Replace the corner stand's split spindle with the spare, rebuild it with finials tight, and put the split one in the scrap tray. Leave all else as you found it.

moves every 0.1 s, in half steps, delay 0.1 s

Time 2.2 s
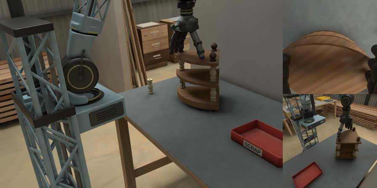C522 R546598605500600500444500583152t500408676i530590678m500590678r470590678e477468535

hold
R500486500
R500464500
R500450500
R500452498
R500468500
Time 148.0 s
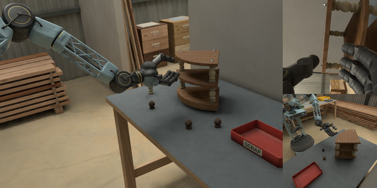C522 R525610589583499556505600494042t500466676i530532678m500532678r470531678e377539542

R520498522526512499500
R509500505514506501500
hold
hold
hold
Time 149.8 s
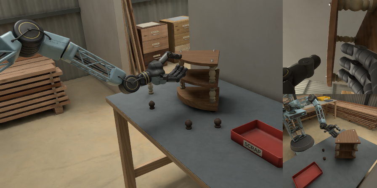C522 R535609596587487548511599507034t500471675i530529678m500528678r470528678e379553545

R553500531t500510498i500494499m500494499r500494499
R549500527t500499500i500500501m500500501r500500501
R540498522t500505499i500497499m500497500r500497500
R528500515t500496502i500501501m500502501r500502501
R513498507m500501500r500501500
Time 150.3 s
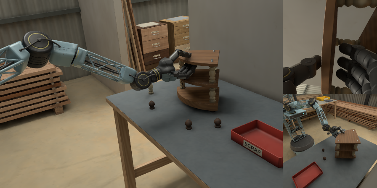C522 R547609603587487548511599507027t500475674i530526678m500525678r470525678e387564543

Ri500501500
hold
Rt500503500i500496500m500496500r500496500
Rt500506500i500495500m500495500r500495500
Rm500495500r500495500
Rt500505500i500495500m500495500r500495500
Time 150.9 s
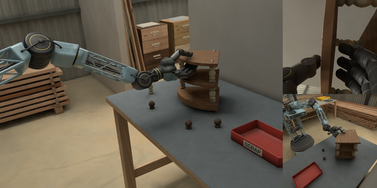C522 R548609604587487548511599507028t500473676i530525678m500525678r470524678e388566542

Rt500505500i500495500m500495500r500495500
Rt500505500i500495500m500495500r500495500
Rt500505500i500495500m500495500r500495500
R500500500t500500499i500495500m500495500r500495500
Ri500495500m500495500r500494500
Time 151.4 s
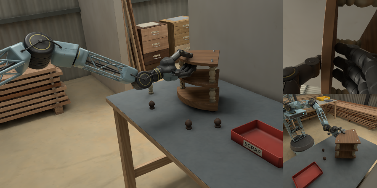C522 R548608604587487548511599507014t500480676i530517678m500517678r470517678e388565542

Rt500505498i500499499m500498499r500498499
Rt500515495i500496498m500496498r500495498
Rt500523491i500492496m500492496r500492496
Rt500525489i500489496m500489495r500489495
Rt500523490r500488495
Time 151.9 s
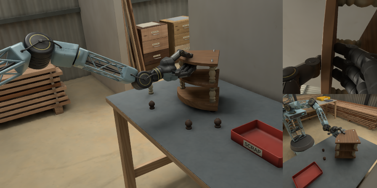C522 R548608604587487548511599507010t500482676i530515678m500515678r470515678e388565542

hold
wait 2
R500478500
R500454500
R500438500
R500444498
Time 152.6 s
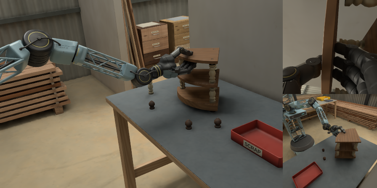C522 R548603604587488548511599507009t500483676i530515678m500515678r470515678e387563543

R502468500
hold
hold
hold
hold
R498496498
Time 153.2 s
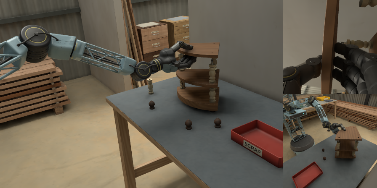C522 R548598604587488548510599507009t500483676i530515678m500515678r470515678e386558542

R496494500
hold
hold
hold
R486494481
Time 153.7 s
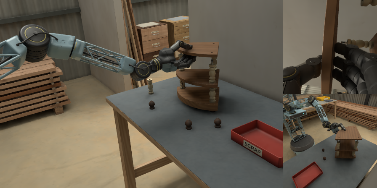C522 R548597604587488548510599507009t500483676i530515678m500515678r470515678e386558542

R470488459
R453482434e466438503
R446482423
R441490410
R438496406
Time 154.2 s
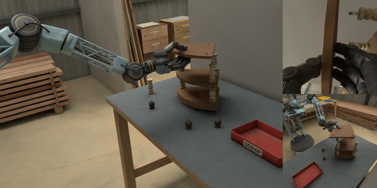C522 R538595591587488548510599507009t500483676i530515678m500515678r470515678e380547543

R440504402502502498500
R446514401e478464496
R450524401
R454534400t500521490i500488495m500488495r500487495
R458544402
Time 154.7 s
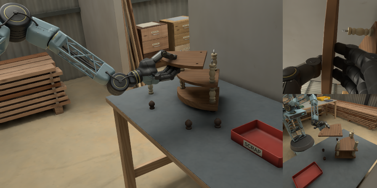C522 R524599566587487547511599507009t500483676i530515678m500515678r470515678e372536543

R462552405500502498500
R469560409
R471568412e528538501
R475576414
R479578414
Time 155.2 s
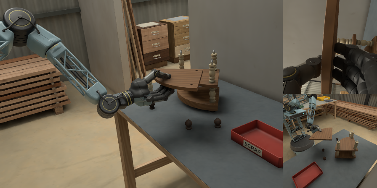C522 R514613544588488547511599506009t500483676i530515678m500515678r470515678e375541543

R481580415
R482580417502502498500
R482578417e545568491
R480580420e547570487
R482578417e549572483
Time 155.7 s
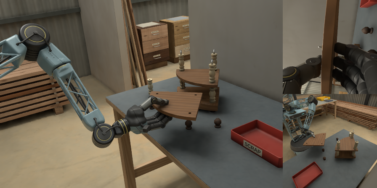C522 R509633523588487546511599507009t500483676i530515678m500515678r470515678e386557542

R482580419500500498500e545578483
R482578419e544580479
R482578421e544580475
R483580427e543580471
R486580441
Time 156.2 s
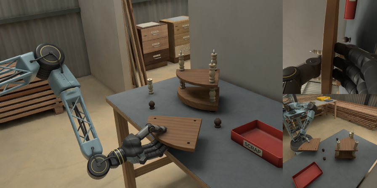C522 R504653503588487546511599506009t500483676i530515678m500515678r470515678e397576537

R490568465
R496556484500502498500
R500536500
R500528500500502500500t500516493i500491496m500491497r500490496
Rt500506498i500497499m500497499r500497499
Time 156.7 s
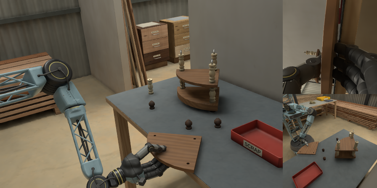C522 R503668497588486545512599506009t500483676i530515678m500515678r470515678e402591533

R500504500t500499500i500501500m500501500r500501500
R500498500500500500500
Rt500499500
Ri500501500m500500499r500500499
Rt500497500i500502500m500502500r500502500
Rt500493500i500507500m500507500r500507500
Rt500490500i500511500m500511500r500512500
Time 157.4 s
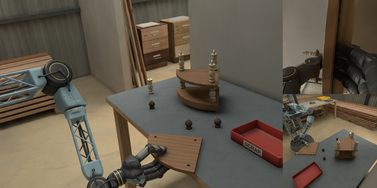C522 R503669497588487545512599506014t500481676i530518678m500518678r470518678e402592532

Rt500489500i500512500m500512500r500513500
Rt500491500m500509500
Rr500504500
hold
hold
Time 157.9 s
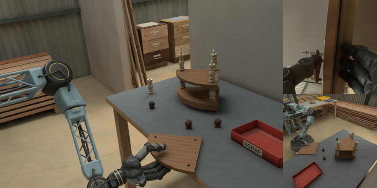C522 R503669497588487545512599506040t500468676i530531678m500531678r470532679e402592532

hold
hold
Rt500499500
hold
R500500500
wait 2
R479500490
R455500476498500502500e498496502
R428498461491500515500
R419488456485498530500
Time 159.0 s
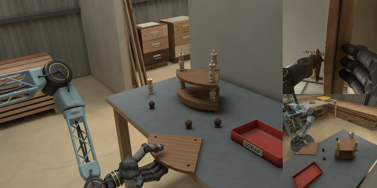C522 R499669495588487545511599506043t500466676i530532678m500532678r470532678e402592533

R437456470480498540500
R466424485478500544500
R491406511489502547500e420372548
R504408542507506550500e401390552
R516418575525510550500e393412551
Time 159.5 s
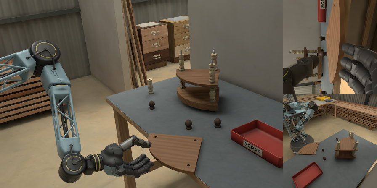C522 R486661489587519545483598492043t500466676i530532678m500532678r470532678e391571542

R523426592537516548500e401422538
R526436596543520546500e412434529
R526440596543522544500e424440520
R523444592538524542500e429448515
R523446590536524541500e439452510
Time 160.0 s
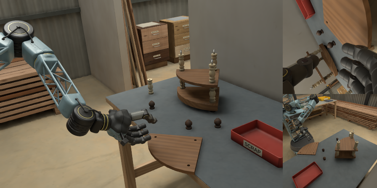C522 R491641511578543545443578525043t500466676i530532678m500532678r470532678e368552551

R523448590536524539500e452452503
R527448590534524539500e472426483
R529448591532526537500
R534446595530526535500
R538446599528524533500
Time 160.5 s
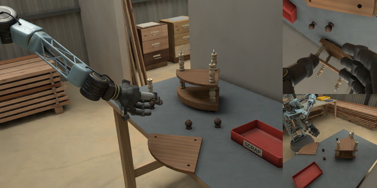C522 R497630531572554545431547555043t500466676i530532678m500532678r470532678e358535548

R542448598523522532500e522414441
R546448596519520528500e529434447
R548452596517518524500e535452452
R554452595514516521500e540470462
R558456593512514517500e542494474
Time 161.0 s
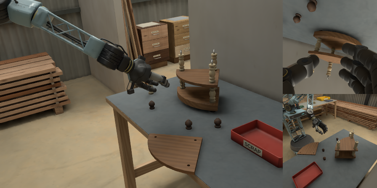C522 R509616558564563543436513576043t500466676i530532678m500532678r470532678e363515535

R559458590509512513500e541516490
R559464586507508509500e539536504
R558468581507506505500
R547478564
R535486545502500502500
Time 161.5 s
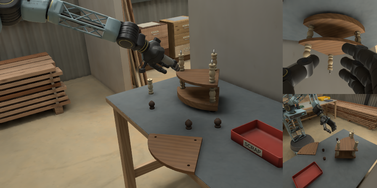C522 R522606578562566542443501582043t500466676i530532678m500532678r470532678e373520533

R518492522
hold
hold
hold
hold
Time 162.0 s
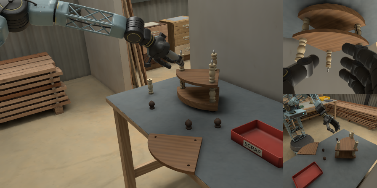C522 R528603586561567543443500582043t500466676i530532678m500532678r470532678e377525534

B502500500
B511500500
B525500500
B540500500
B552500501
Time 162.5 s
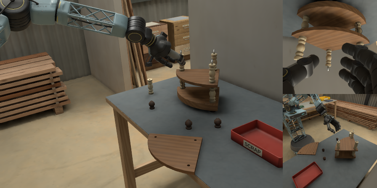C522 R532602588561566543443499582043t500466676i530532678m500532678r470532678e380525537

B560500501
B565500501
B566500500
B564500500
B557500500
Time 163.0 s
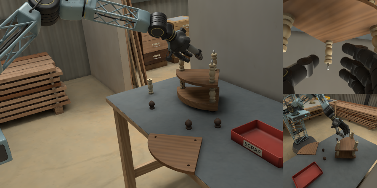C522 R556603606561567543443499582043t500466676i530532678m500532678r470532678e404525554

B548500500
B535500500
B521500500
hold
hold
